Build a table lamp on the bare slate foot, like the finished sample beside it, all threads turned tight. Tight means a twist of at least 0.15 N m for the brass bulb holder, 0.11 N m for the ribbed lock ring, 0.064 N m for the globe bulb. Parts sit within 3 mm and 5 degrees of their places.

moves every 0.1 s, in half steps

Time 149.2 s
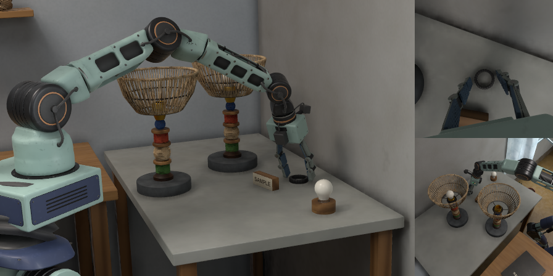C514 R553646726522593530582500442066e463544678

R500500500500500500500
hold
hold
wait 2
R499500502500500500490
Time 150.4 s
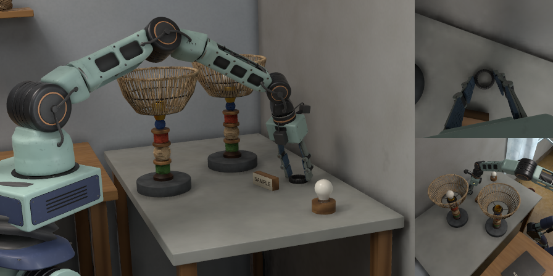C514 R553646726522593531582500443054e463544678

R498458499500498500500
R482430497500490500500e481454496
R465412497499480502500e473434490
R449406495499472502500e467422481
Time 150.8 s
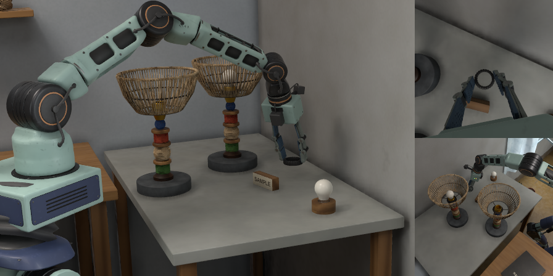C514 R548629725519593533587499451054e459534676

R440408493499470502500e462420477
R434414491499468502500e459426475
R430412491499468502500e459428472
R430414491500468503500e460436470
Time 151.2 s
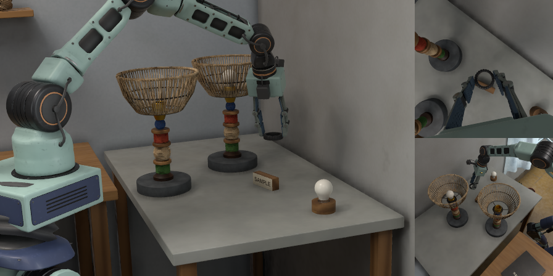C514 R533610723511593536596499473054e450517671

R430410493500468503500
R436410493498468503500
R439408492498468503500
R443406493499468502500
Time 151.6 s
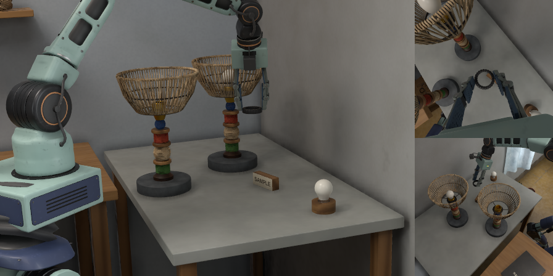C514 R520590721502593537600500497054e441504663

R446402492499468502500
R446402492499468502500
R443404493500468503500
R433412493500468503500
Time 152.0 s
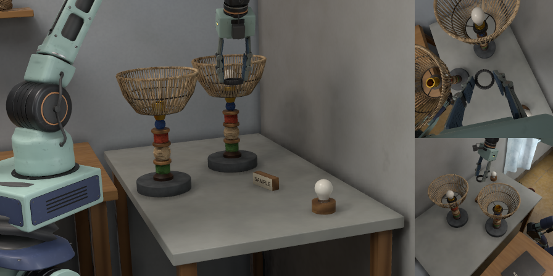C514 R509571720494593537598500517054e435497656

R423422493500468500500
R409440492500468500500
R399458492499468502500
R393478493499468502500
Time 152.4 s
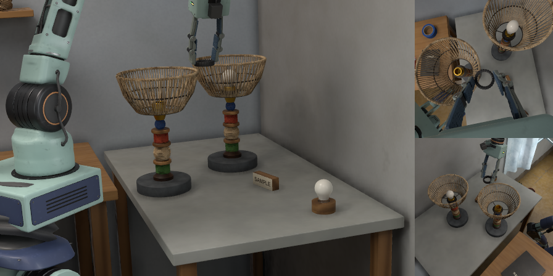C514 R489558718486593535591499540054e424489648

R392500495499468502500
R400528494499468502500
R413554493499468502500
R435572494499472502500
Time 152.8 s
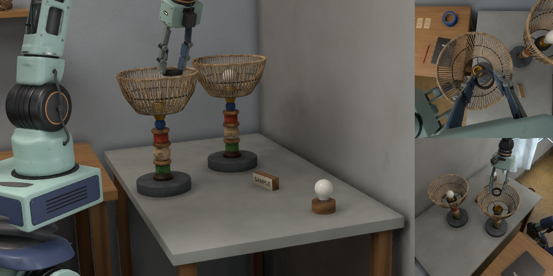C514 R466565716477593529578499563054e416485640

R455578494499476502500
R474562495499484502500
R484540498500492500500
R493518500e494500508
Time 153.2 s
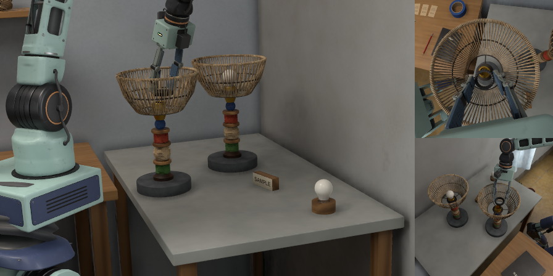C514 R460577715474593526571500571054e416486642

hold
hold
hold
hold
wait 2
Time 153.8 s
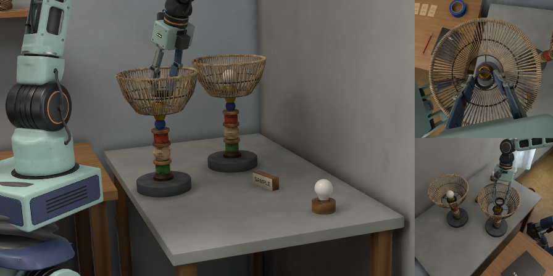C514 R460577715474593526571500571054e415485642

R489502512
R481506523
R481508523
R489508514
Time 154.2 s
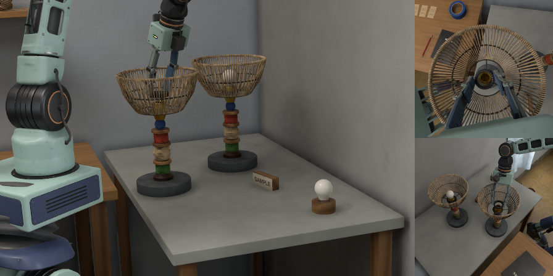C514 R457578719474593526571500571054e415486643

R494516505
R496524502
R500524500
R501518498
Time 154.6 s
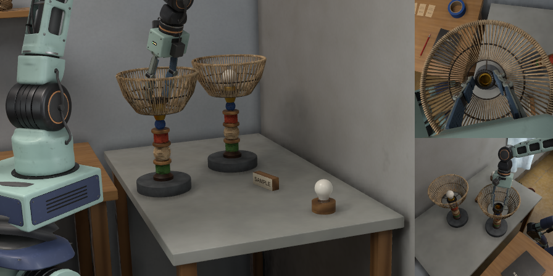C514 R457583720474593526571500571054e415486645

R500512500
R500510500
R499506502
hold
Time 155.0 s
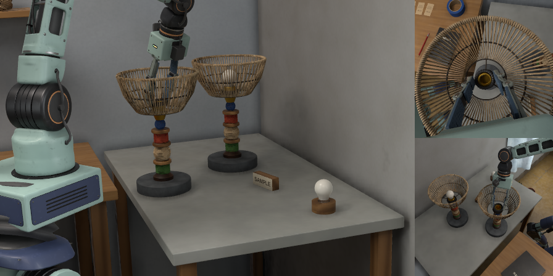C514 R457584720474593526571500571054e416486645

hold
R498508499
R498516499
R500516500
R499512502
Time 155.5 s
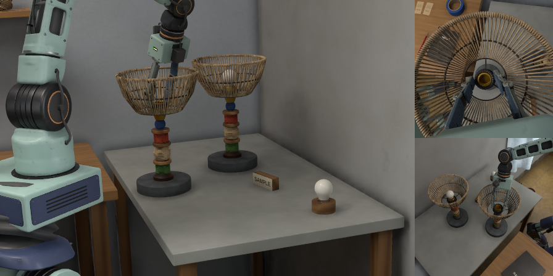C514 R457586719474593527571499571054e416487646

hold
hold
R500500500500500500500
hold
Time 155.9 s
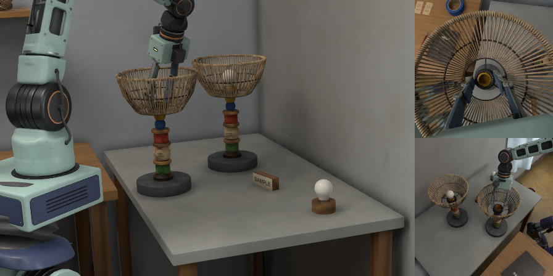C514 R457586719474593527571499570054e416487646

hold
hold
R499500502500500500516
hold
hold
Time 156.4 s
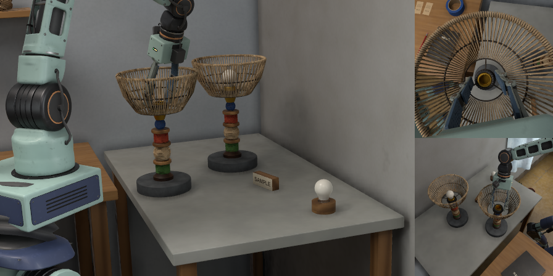C514 R457586720474593527571499571068e416487646

hold
hold
hold
R500500500496484495500
R502498501486444482500
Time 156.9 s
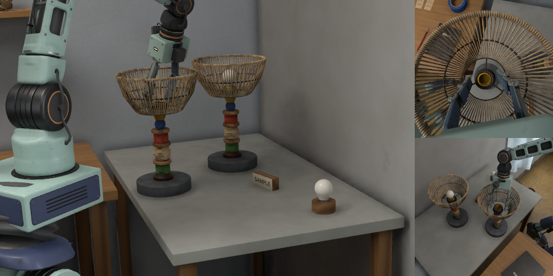C514 R457586719475594522563499577070e416487646

R499498504479412467500
R498500503482400460500
R497502500491396461500
R500504500499390472500
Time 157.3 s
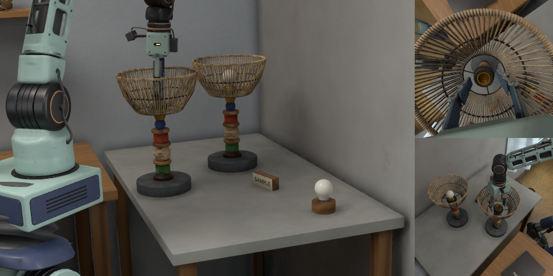C514 R457587720495600500491499600070e414488651

R499506502502388484500
R500504500501394496500
R500500500500414500480
R500500500500456500500
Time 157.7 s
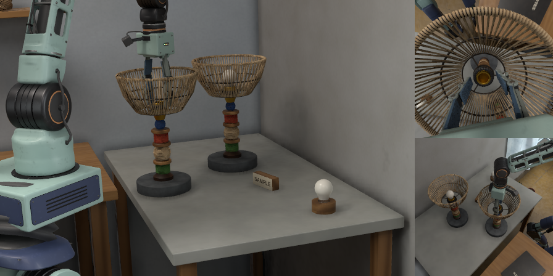C514 R457587720500600500429500571063e415488649

R500500500500488500500
hold
R499500502502502501492
hold
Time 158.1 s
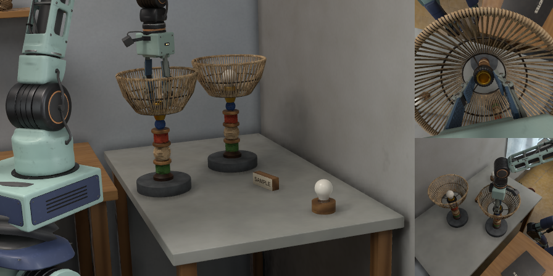C514 R457587720500600500428500570054e415487649

R499500502500500500500
hold
hold
R499500502500550500500
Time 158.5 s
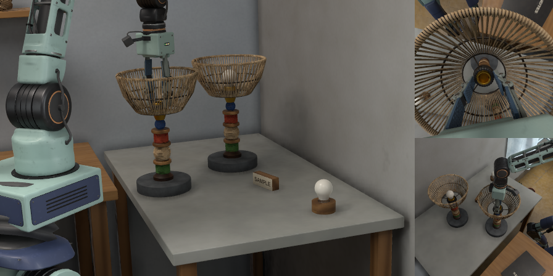C514 R457587720500600500431500573054e415488649

R499500502500600500500e487500508
R499500502501616498500
R499500502501616498500
R499500502503618500500
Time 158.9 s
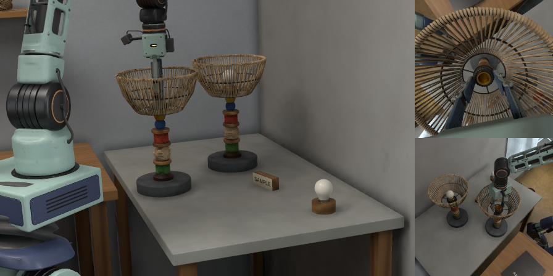C514 R457587720500600500500500600054e412488651

R499500502502618501500
R499500502501618498500
R499500502501618498500
R499500502503616500500e483502510
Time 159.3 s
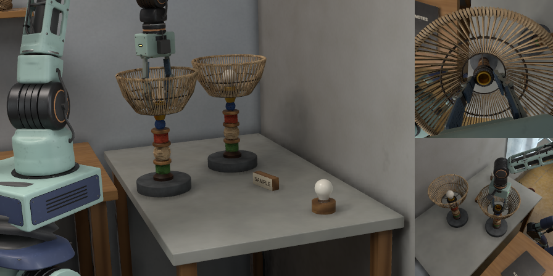C514 R457587720500600499584501554054e410488652

R502500501503618500500
R500500503501618498500
R502500501501618498500
R502500501501616496500
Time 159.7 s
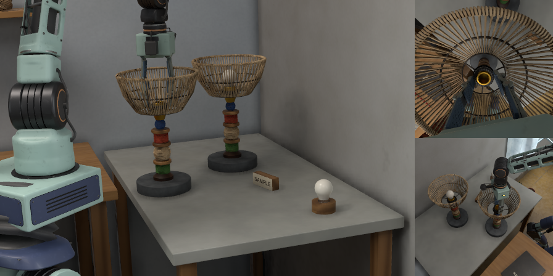C514 R457588720499600500595501469054e407488654

R502500501501618496500
R502500501501618498500
R502500501501618498500
R502500501500618497500e478506516
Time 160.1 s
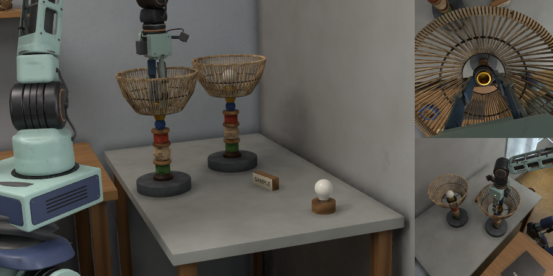C514 R456588720499600500536500407054e404489656

R502500501500618497500
R503500500501618498500
R503500500501616498500
R503500500500618497500e475512521
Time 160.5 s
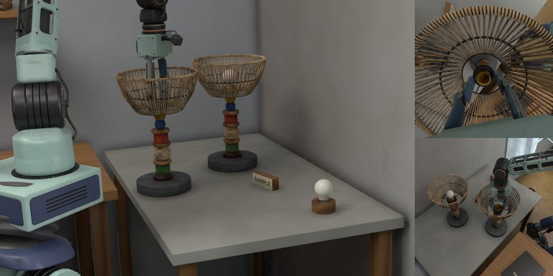C514 R456588720500600500450500414054e400490659

R503498500501616498500
R503498500501616498500
R503498500501618498500
R503498500500618497500e466518529
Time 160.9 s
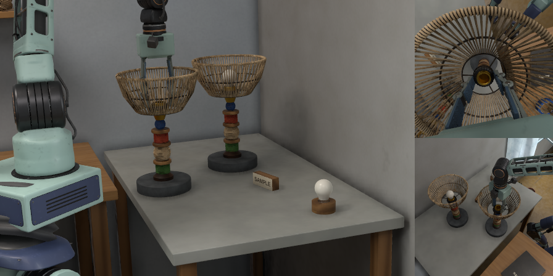C514 R456588720499600500401499484054e395493663

R503498500500618497500
R502498497500616497500
R502498497500608497500
R501498498500568497500
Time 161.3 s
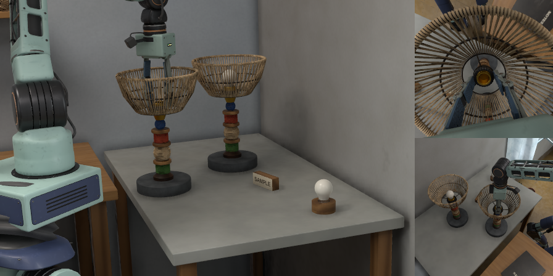C514 R456588720499600500421499561054e388498670

R501496498500524497500
hold
hold
R501496498498500499511
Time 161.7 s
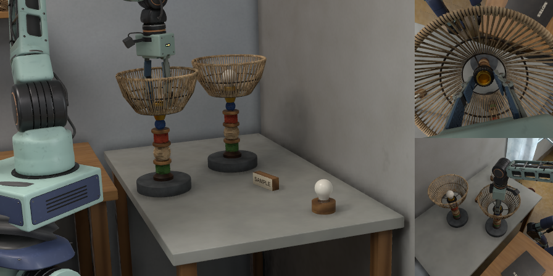C514 R456588720499600500424499564054e387499671

hold
hold
hold
R500502500500492500500
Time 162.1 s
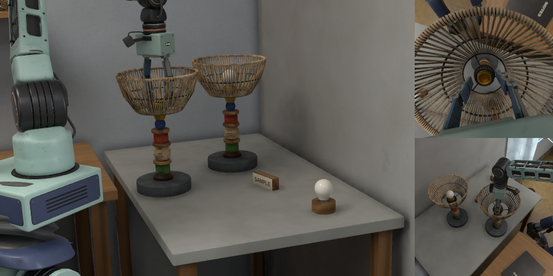C514 R457588720500600500423500564065e386499671

R500502500500450500500
R500502500499406502500
R500500500499388502500
R500500500500384500500e527480473
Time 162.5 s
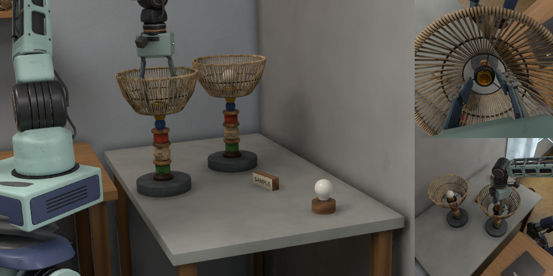C514 R457588720500600500401500512065e392495666

R500500500500384500500
R499500502499384502500
R500500500499384502500
R500500500500384500500
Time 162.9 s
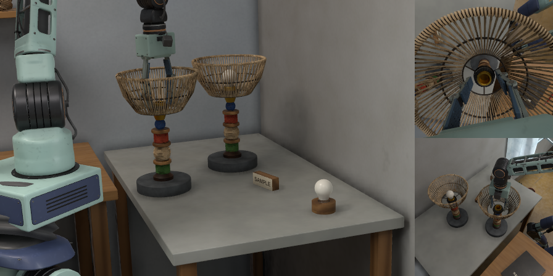C514 R457588720500600500436500423065e398491661

R500500500500384500500
R500500500499386502500
R500500500499384502500e516496489
R499500502499384502500
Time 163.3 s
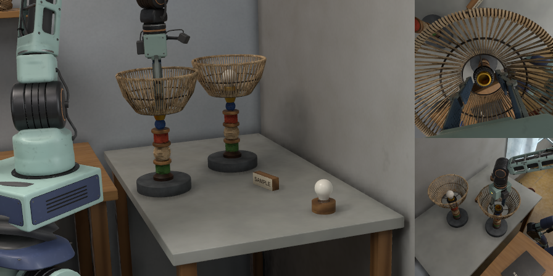C514 R457588720500600500518500402065e402489657

R497500500499384502500
R500500500499384502500
R501500498500384500500
R500500500500382500500
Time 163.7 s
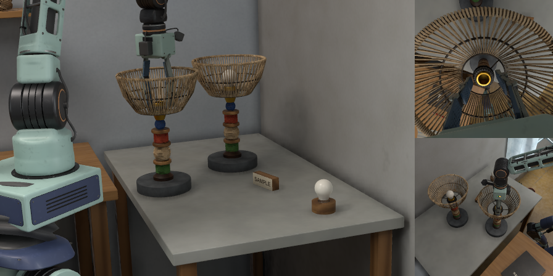C514 R457588720500600500588500452065e406488654

R500500500499384502500
R500500500499386502500
R499500502499384502500e508498496
R500500500500384500500
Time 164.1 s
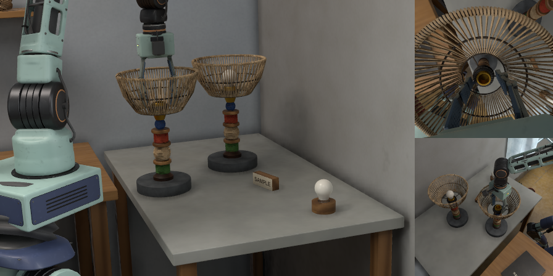C514 R457588720500600500597500526065e409488653

R500502500500384500500
R500500500500384500500
R500500500499382502500
R500500500499382502500
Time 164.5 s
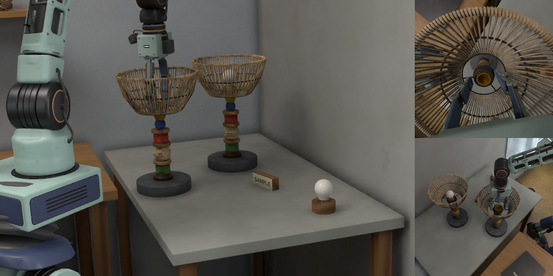C514 R457588720500600500541500591065e412488651

R500500500500384500500
R500500500500384500500e504500495
R500500500500384500500
R499500502499390502484
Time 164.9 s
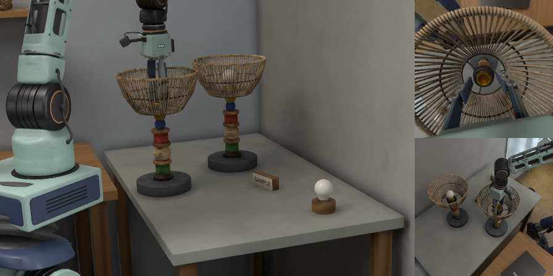C514 R457588720500600500447500585065e413488650

R500500500500432500500
hold
hold
hold
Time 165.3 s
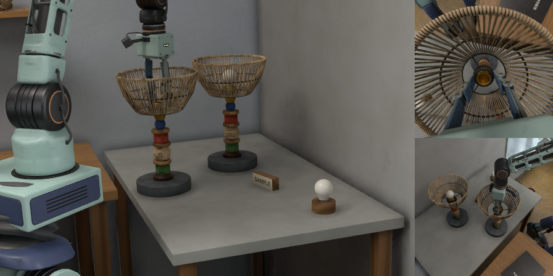C514 R457588720500600500431500572054e414487649

R500500500499500502492
hold
hold
R500500500501550498504
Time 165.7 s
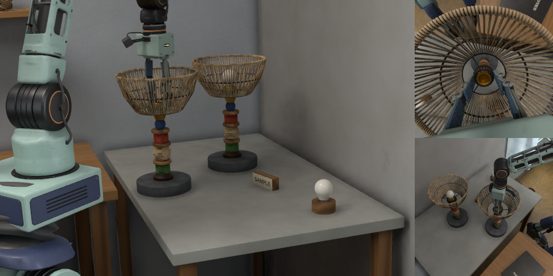C514 R457588720500600500431500572054e414488650

R500502500501600498500
R500502500501618498500
R500500500500618500500
R500500500502618501500
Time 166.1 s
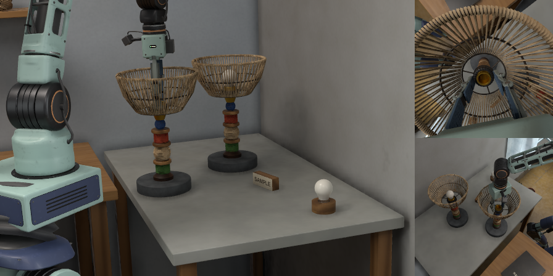C514 R457588720500600500516500599054e413488651

R499500502501618498500
R499500502501618498500e483502510
R499500502501620498500
R499500502501618498500
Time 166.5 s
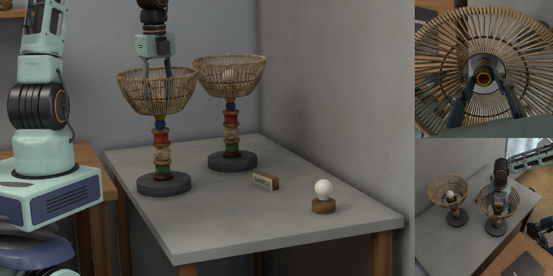C514 R457588720500600499587501549054e410488653

R502500501501618498500
R502500501502618497500
R502500501502620497500
R502500501501618498500
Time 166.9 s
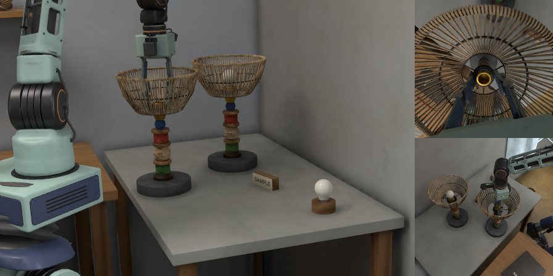C514 R457588720499600500593501462054e408488654

R502500501500616497500e481504513
R502500501500618497500
R502500501500618497500
R502500501500618497500
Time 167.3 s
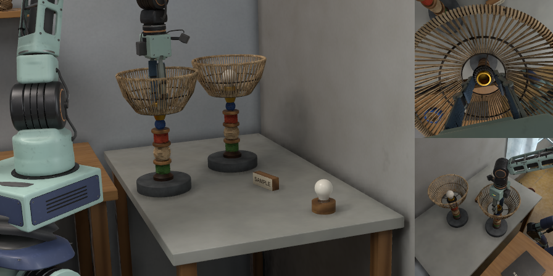C514 R456588720499600500529500404054e404489656

R503500500500618497500
R503500500500620497500e475508517
R503500500501620498500
R503500500501618498500
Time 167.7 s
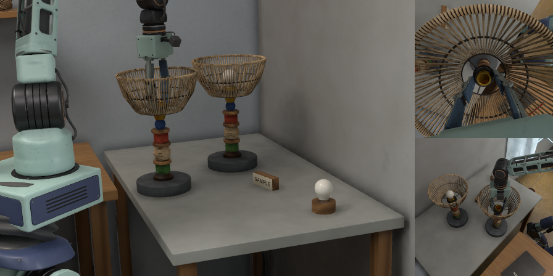C514 R456589720499600500453500412054e399491660

R503500500501618498500
R503498500500620497500e468514523
R503498500500620497500
R501498498500618497500
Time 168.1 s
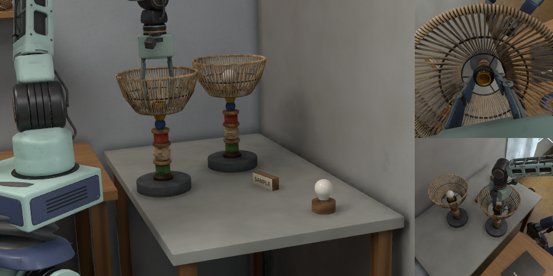C514 R456589720499600500402499482054e394494665

R502498497501610496500
R501498498500568497500
R501498498500524497500
hold
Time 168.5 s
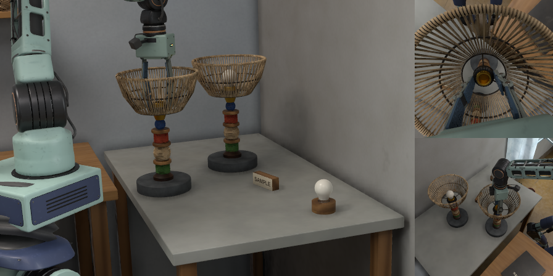C514 R456589720500600500406500534054e390496668

hold
R501498498500500500511
hold
hold
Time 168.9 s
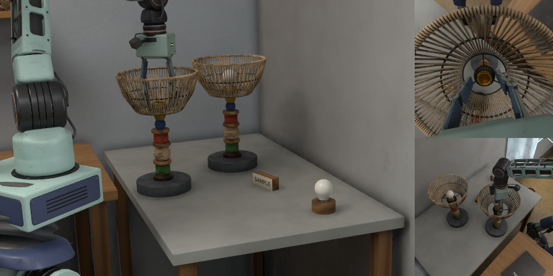C514 R457589720500600500406499535065e390496668

R500500500498498499500
R500500500498492499500
R500502500500460500500
R500502500499426502500
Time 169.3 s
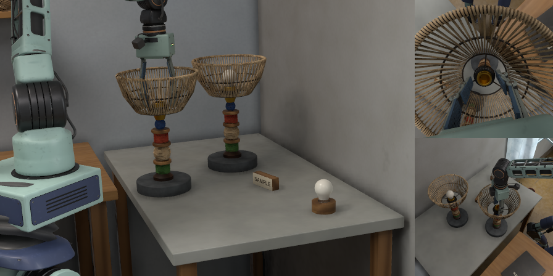C514 R457589720500600500401500514065e391495667

R500500500499408502500e520486483
R499500502500406500500
R500500500500406500500
R500500500500412500484
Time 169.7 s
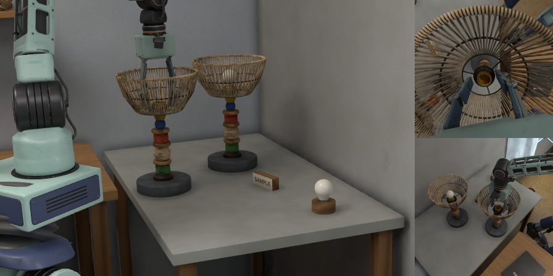C514 R457589720500600500416500446065e396492663

R500500500500446500500
hold
R502500501500498500500
hold
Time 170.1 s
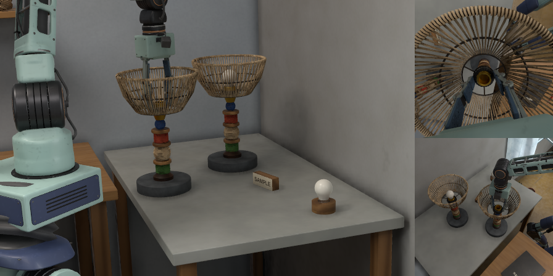C514 R457589720500600500425500434054e397491661

R502500501500500500492
hold
hold
R502500501500528500500
